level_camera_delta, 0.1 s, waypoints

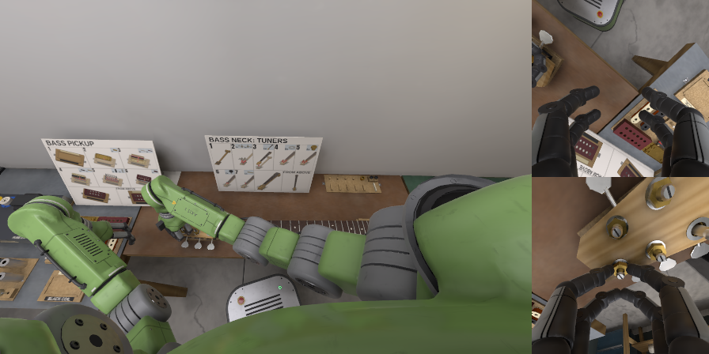R -327 728 219, -12 98 -17, 84 0 -55, 14, tips 18 -15 146, 18 15 146, -18 6 143, -18 -6 143. L -491 657 157, 1 100 0, -78 0 -63, 55, tips 19 36 147, 18 -36 147, -18 -36 147, -18 35 147. Base. Head -16 57. Camera 792, 0 84 54, 100 0 0

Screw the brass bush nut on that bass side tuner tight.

R494500506500557500487t501511496i500482493m500494497r500506497 L500500500500500500499i500500500m500501499r500500499 B500500500
